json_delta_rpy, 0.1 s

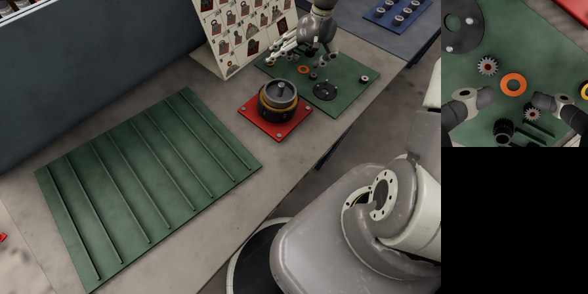R 528 -366 39, 0 0 -100, 79 61 0, 44, tips 0 -36 163, 30 124 158, 0 31 159, -30 123 158. Base. Camera 137 269 670, 41 -29 -86, -60 -80 -2

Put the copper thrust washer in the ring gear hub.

{"arm": {"position": {"x": 0.3, "y": -0.1, "z": 0.1}, "rotation": {"roll": 0.2, "pitch": 0.0, "yaw": 0.0}, "grip": 0.31, "thumb": {"thumb_x": 0.0, "thumb_y": 3.5, "thumb_z": -4.1}, "middle": {"middle_x": 0.0, "middle_y": -1.6, "middle_z": -0.7}}}
